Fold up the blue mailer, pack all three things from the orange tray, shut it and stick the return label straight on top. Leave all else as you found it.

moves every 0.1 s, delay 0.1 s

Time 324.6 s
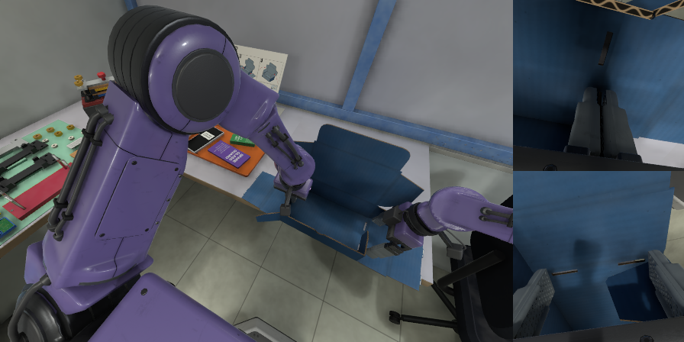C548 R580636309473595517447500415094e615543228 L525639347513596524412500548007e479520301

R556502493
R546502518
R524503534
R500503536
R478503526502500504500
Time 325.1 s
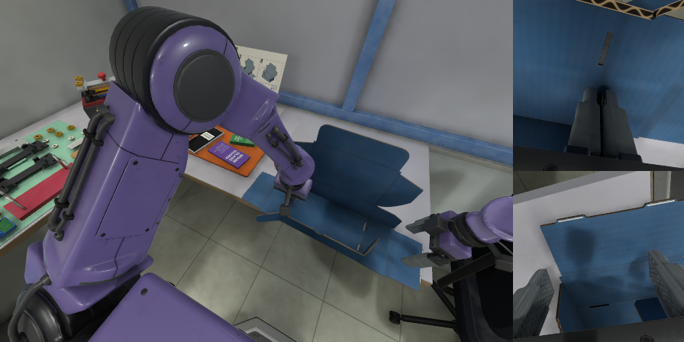C548 R598636309473595517447500415094e618547227 L525639347513596524412500548007e479520301

R466502514504500507486
R462502495
R461501482501500501483e499490489
R458502487497500495500
R453502502494500491506
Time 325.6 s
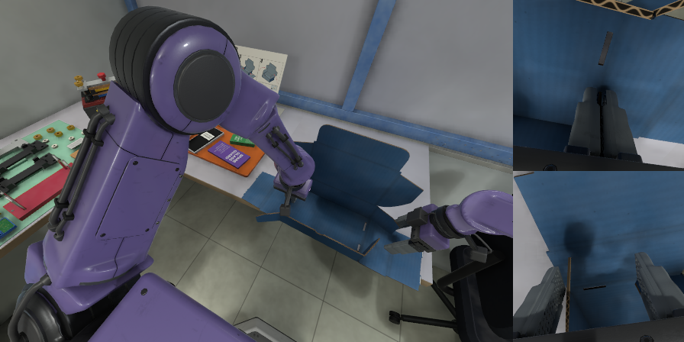C548 R585636310469593520447501415070e616545228 L525639347513596524412500548007e479520302

R451502518493500491500
R451502528494500492518
R455502529496500494500
R458501527497499495500
R471501519
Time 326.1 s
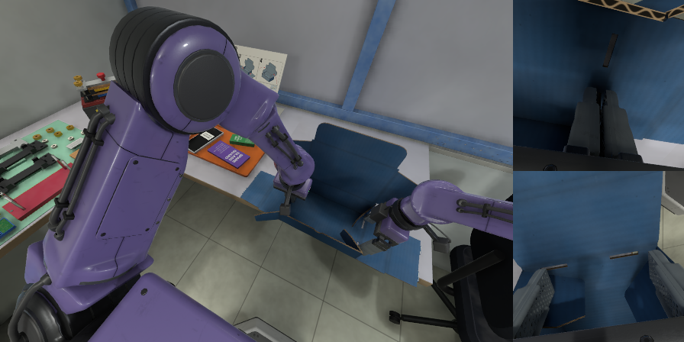C548 R567636316480597513447500415094e602537246 L525639347513596524412500548007e479520301

hold
hold
hold
hold
hold
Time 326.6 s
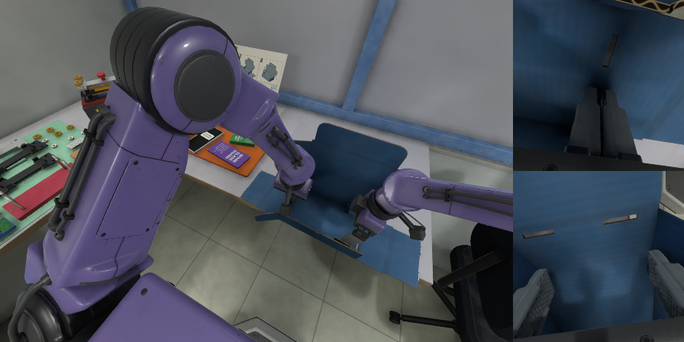C548 R561636319482598511448501415094e599536249 L525639347513596524412500548007e479521301

hold
R501502504
R502502504
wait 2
R501502502
hold
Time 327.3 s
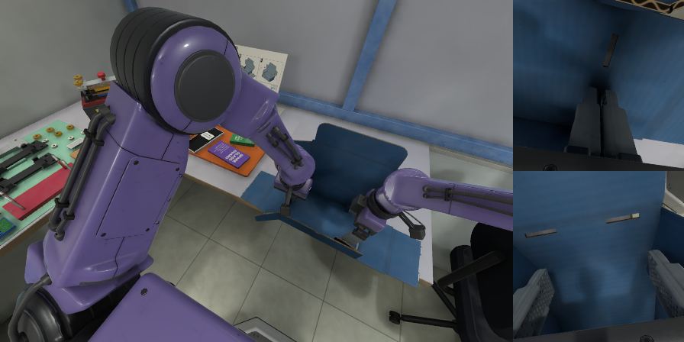C548 R562636320482598512448501415094e599537250 L525639347513596524412500548007e479521301

hold
R502488501497508499490
R503475499495515498490e490481493
R504463497493522497490e485473490
R504462494492524496460e484472488
R507470487493524496460e485473485
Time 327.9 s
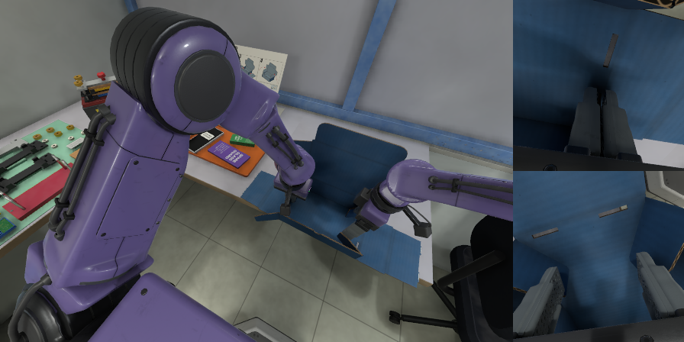C548 R563626318488599508430497428033e596530247 L525639347513596524412500548007e479521301

R510479480493524497460
R512487474494525497467
R514491472494525498500
R517496471496525500500
R522499471498524503500
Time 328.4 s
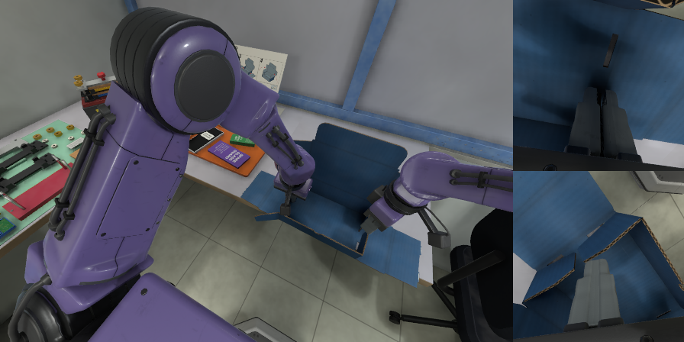C548 R567620309493600505412496453000e592521239 L526639347513596524412500548007e479521301

R526505470500523507500
R528509469501523510500
R529513469501522512500
R528514469501522513500
R528515469501522513500
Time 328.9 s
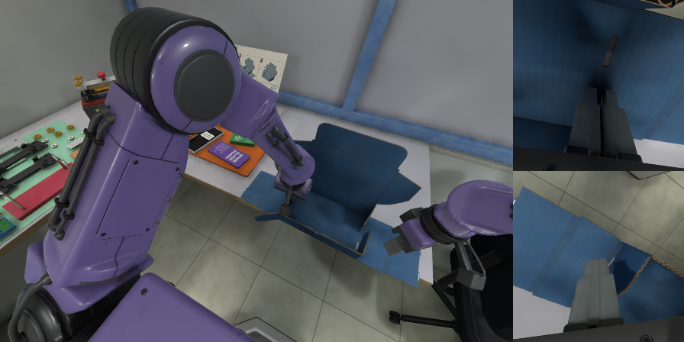C548 R577623296483598510403485482000e600520224 L525639347513596524412500548007e479521301

R528516469501522513500e528517454
R529517470500522513500
R529519471499522514500
R530520473498522514500
R530522474497521514500
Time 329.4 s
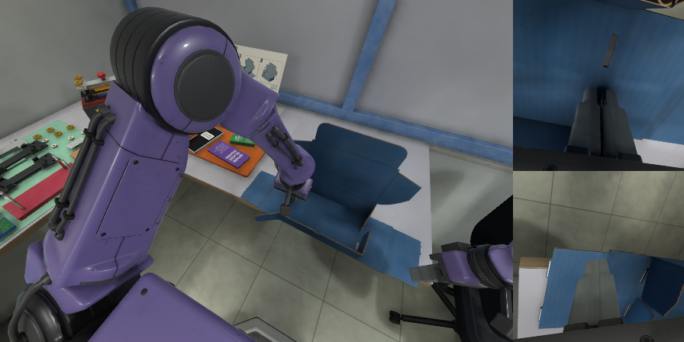C548 R589630282468593519408465514000e609528207 L525639347513596524412500548007e479521301

R531522475497521513500
R530522476497520513500
R522516483498515509500
hold
R505504498499503502500
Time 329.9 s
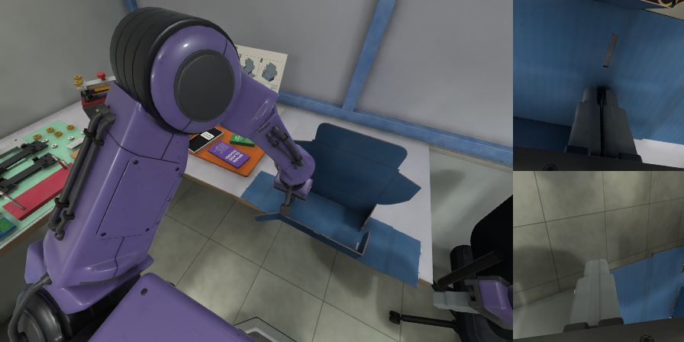C548 R597636274460588525418453533000e614536196 L525639348513596524412500548007e479521302

hold
hold
hold
R479497508498503500500
R457494515497505501500
R436491520496508502500e487475532
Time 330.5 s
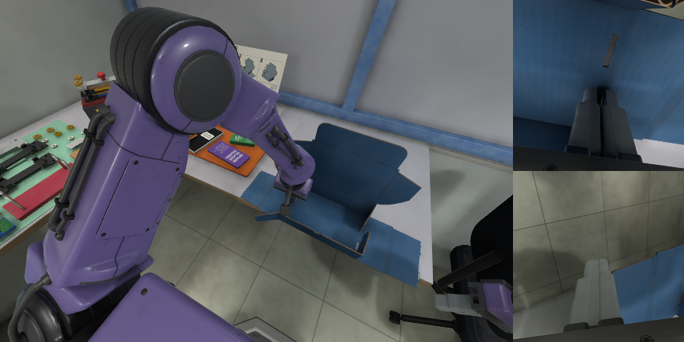C548 R595636275460588525419453536000e613534198 L525639347513596524412500548007e479521301

R430490523496508503500e484475538
R429490525496507503500e482476543
R431490528497506502500e478477549
R432491533
R437492537
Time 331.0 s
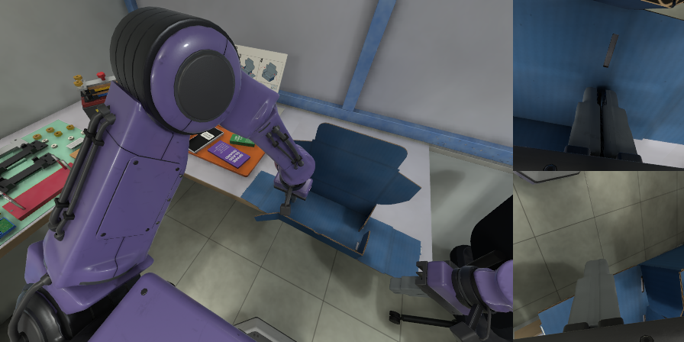C548 R569632284460589524424454546000e605524215 L525639347513596524412500548007e479520301

R454495537
R475497535
R495499530
R506499526
R508500519
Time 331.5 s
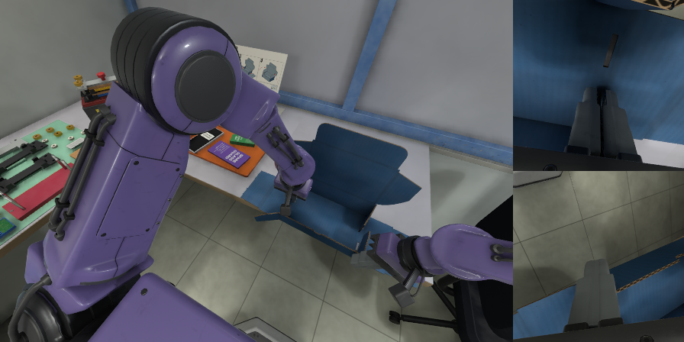C548 R556630298460589524425454547000e600523229 L525639347513596524412500548007e479521301

R507501509
R508503488
R515505470
R529507461
R543508463
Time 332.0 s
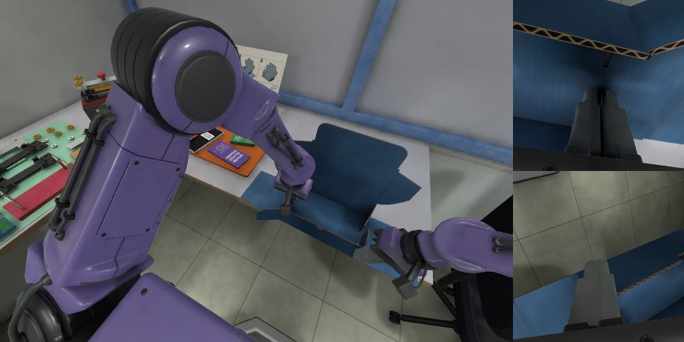C548 R561631292460588525425453546000e603523223 L526639347513596524412500548007e479521301

R552509469
R557510472
R559510476e519520456
R561510479499500500500e517522460
R563511483
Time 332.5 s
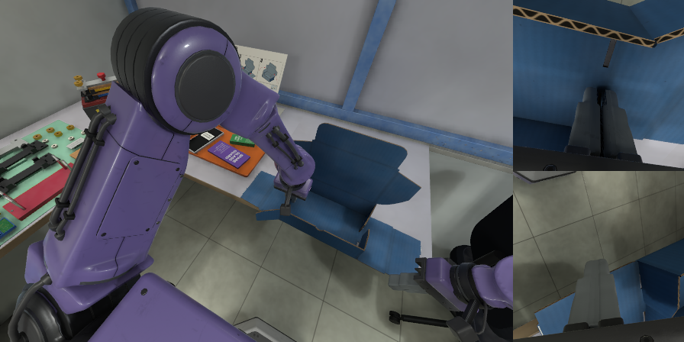C548 R579634282460588525425452546000e611530205 L525639347513596524412500548007e479521301

R561511486
R546509491
hold
hold
hold
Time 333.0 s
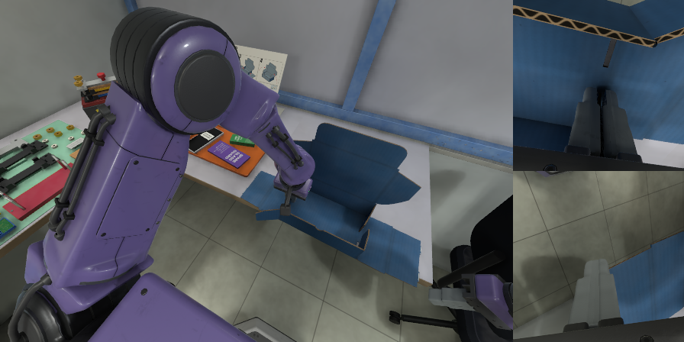C548 R597637276459588525425452546000e614535198 L525639347513596524412500548007e479521301

hold
R501521505501500502500
R500539509502500503500
R494546517
R489536522501500502500
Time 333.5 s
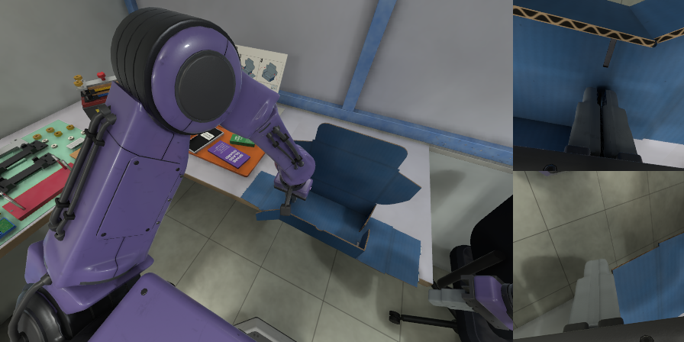C548 R597643278458587525426451546000e618541202 L525639347513596524412500548007e479520301

R487518523
R489501519
R495480513
R499463507501501500500
R496447508506503498500e485474471
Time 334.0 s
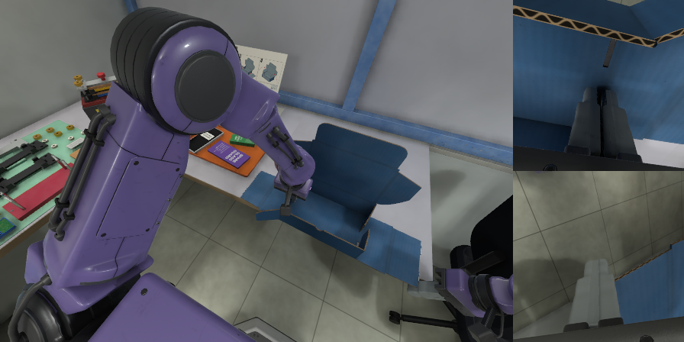C548 R594647284457586526426450545000e618541208 L525639347513596524412500548007e479521301

R491439511511507496500e481471462
R486440523516510496500
R484445537519512498500
R483457553521512500500
R484469564521512500518
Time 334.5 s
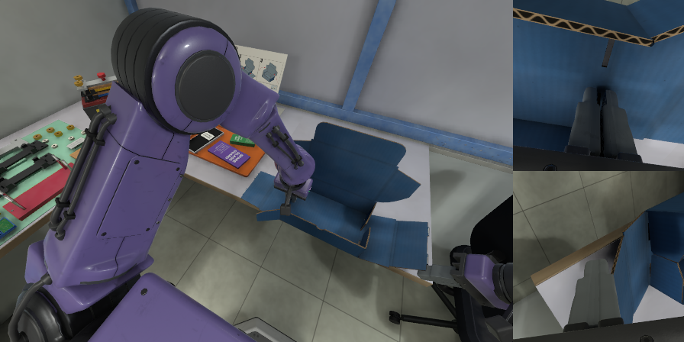C548 R589623294465581548430444544000e611532198 L525639348513596524412500548007e479521302

R487484567520513497500
R490494566519514494535
R493501558516515489500
R495504548514514487500
R497504531509510489500
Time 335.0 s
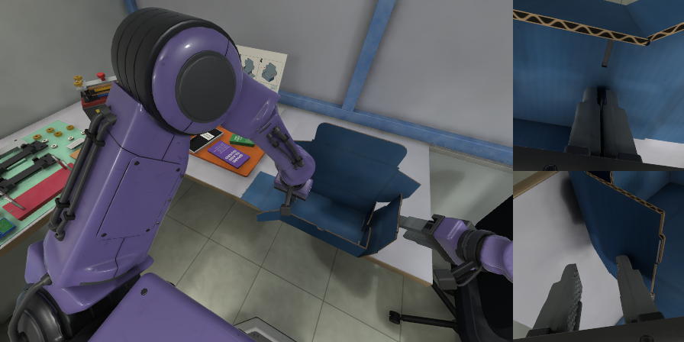C548 R585619315480570569432439542036e605524218 L525639347513596524412500548007e479521301

R498504517
hold
hold
hold
hold
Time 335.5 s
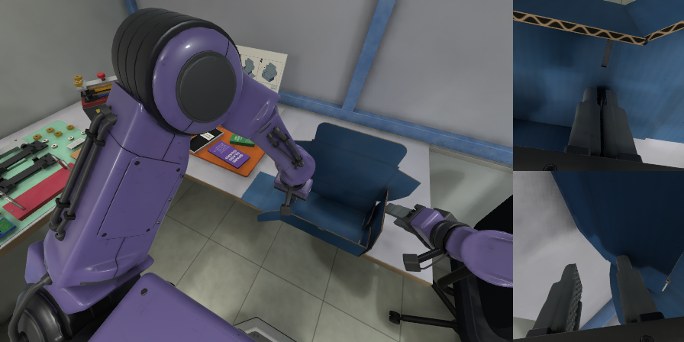C548 R585619321490566574431442543036e599521225 L525639347513596524412500548007e479521301

R494504511503500498500
R489506519505500496503
R483509522503500492500
R481510520498500489500
R483513515493500485496
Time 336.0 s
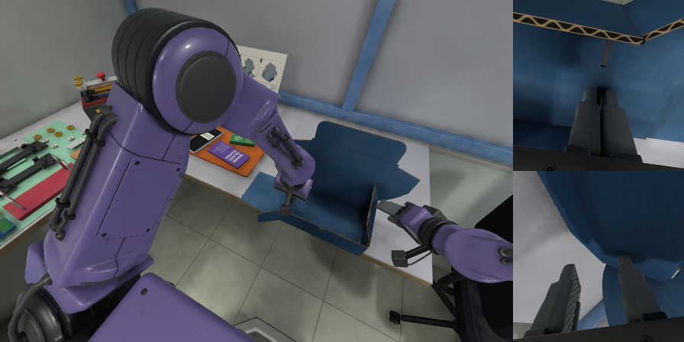C548 R581621325494564576427445541038e592519234 L525639347513596524412500548007e479521301

R486516511490500481500
R489518509488500478500
R492521507487500478500
R494517506490500484500e441503524
Re479505512
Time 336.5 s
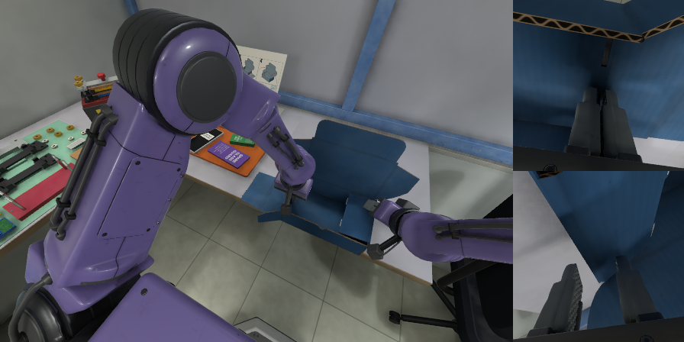C548 R577625328513573567416471547035e562514249 L526639348513596524412500548007e480521302

Re511504502
Re527503498
Re533505496
Re537506494
Re540509493
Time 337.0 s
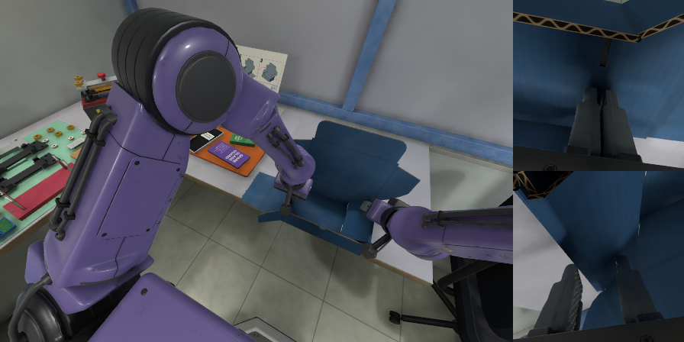C548 R577627328515574566416475547035e570515248 L526639348513596524412500548007e479521301

Re543512492
Re547516491
Re551521489
R501504502499500500503e554527488
R501508502497500496500e535522498
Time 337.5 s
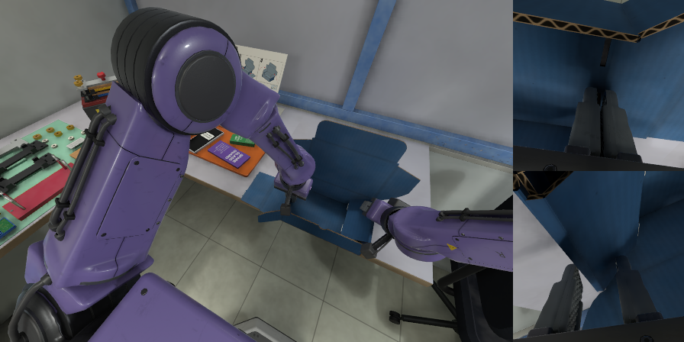C548 R577627328515574566416475547038e588521243 L526639347513596524412500548007e479521301

R500514502493500489500e502512514
R499521503489500483500
R498527504487500479500
R498525503487500478500
R502519501487500478471
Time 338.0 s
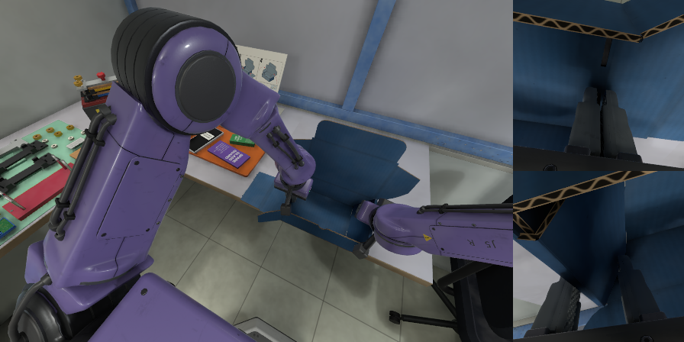C548 R576633328530577557413497549038e582524252 L526639347513596524412500548007e479521301

R505511499490500483500
R504507499
hold
R502507501498501497500
R502507501500501502500
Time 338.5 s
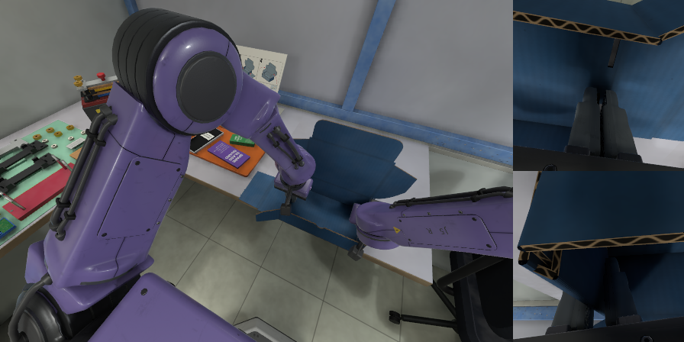C548 R578634328539576552413513548016e573523256 L526639348513596524412500548007e479521301

R504506500504501509504
R504506500505501512500
R504505500505501510500
R505505500503501506505
hold
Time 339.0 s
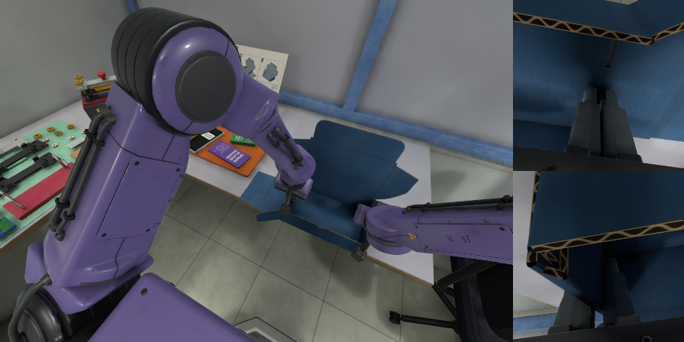C548 R578634327531576556412501548013e581524253 L526639347513596524412500548007e480521301

R506505499 L501509499
hold
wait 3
R507510498
R506516499 L501509499
R506522499
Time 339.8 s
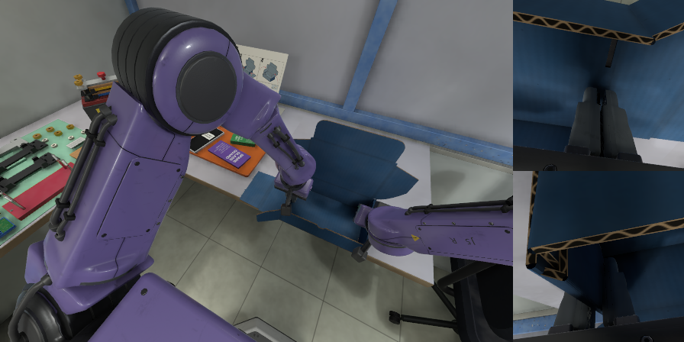C548 R578634328531576557412499548014e582524253 L526639348513596524412500548007e481521301

R506527499
R507527498
hold
L501509500
R507518499
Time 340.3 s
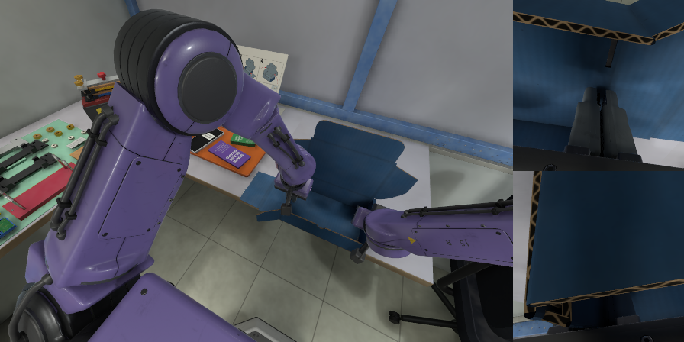C548 R578637328530577557412499548014e583526255 L526639348513596524412500548007e481521302

hold
hold
R507519500
R507520500
hold
hold
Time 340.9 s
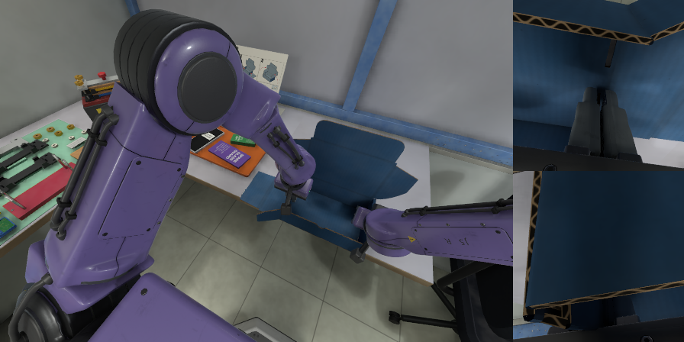C548 R578637328530577556412499548014e583526255 L526639348513596524412500548007e481521302

hold
R507513500500501498490
R507508500499501497500
R507507500
hold
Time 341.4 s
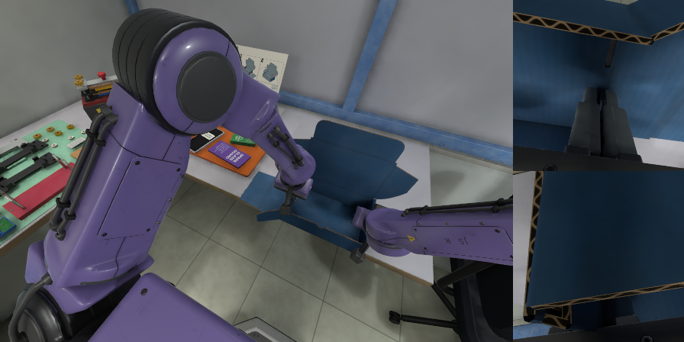C548 R578637327530578555412500548013e581526254 L526639348513596524412500548007e480521301

hold
hold
hold
R507510500500502498505
R507512501
R507515501
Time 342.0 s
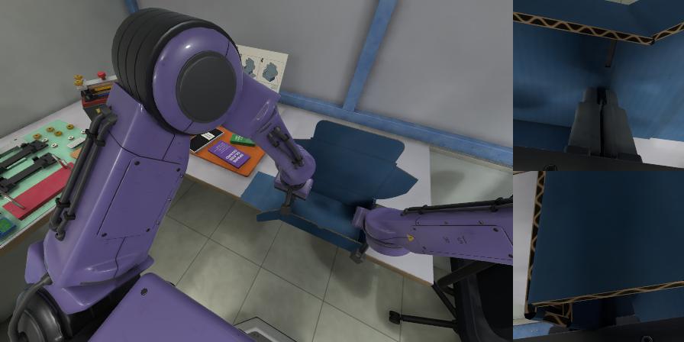C548 R578637327530578555412501548013e581526255 L526639348513596524412500548007e480521301

R507518501
hold
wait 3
R507520501501502498507
R507521501
R507520501501502498507
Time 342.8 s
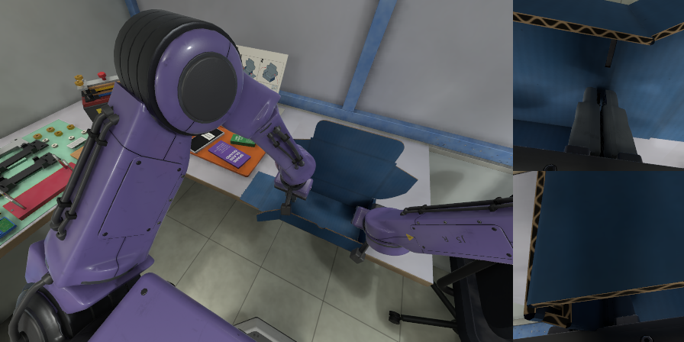C548 R578638328530578555412500548014e582526255 L526639348513596524412500548007e480521302

R507520501
hold
hold
R507513501502502497490
R507508501
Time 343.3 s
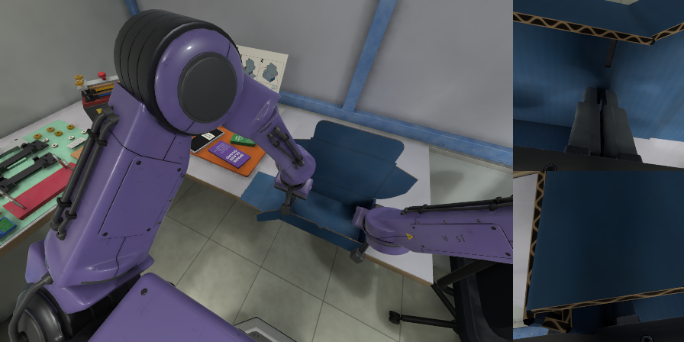C548 R578638328530579554412500548014e581526256 L526639348513596524412500548007e480521302

R507507501
hold
hold
hold
hold
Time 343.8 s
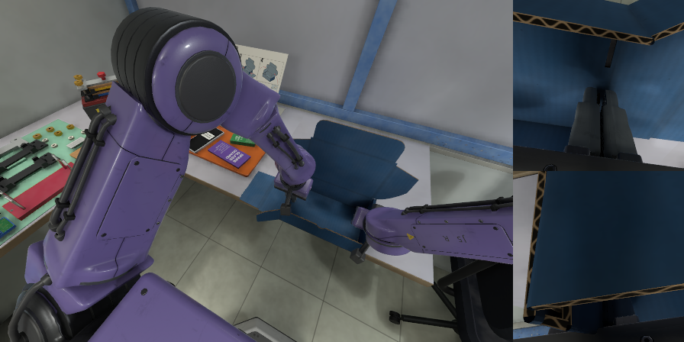C548 R577638327530579554412500548013e581526255 L526639348513596524412500548007e480521301

R507510502503501496507
R507513502
R507516502
R507519502
R507520502502501497507
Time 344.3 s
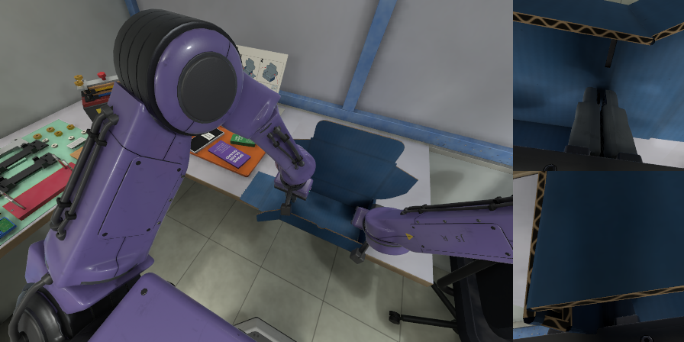C548 R578638328530579554412501548014e581526255 L526639348513596524412500548007e480521302

hold
hold
hold
R506520502502502497510
R506520503502502497505 L501509500
R506518503
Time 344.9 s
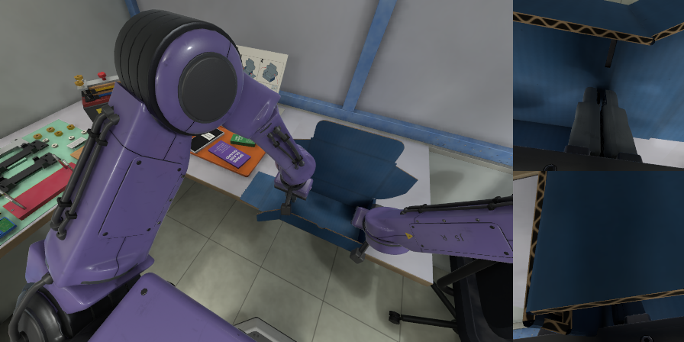C548 R578638328530579553412501548022e581526256 L526639348513596524412500548007e480521302

hold
R506518503
hold
R506519503
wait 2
R507518503502502494521 L500507500
R508518502501502491500 L500505501
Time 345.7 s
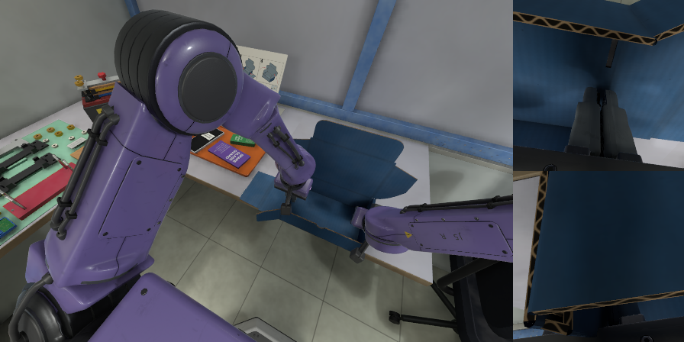C548 R577639328529580553412501547032e580526256 L526639348513596524412500548007e480521303

R510518501499502487500 L500503501
R511518500498502485500 L501502502
R511517500498502484500 L501501502
R511517500498502485500
R510516501500502488500
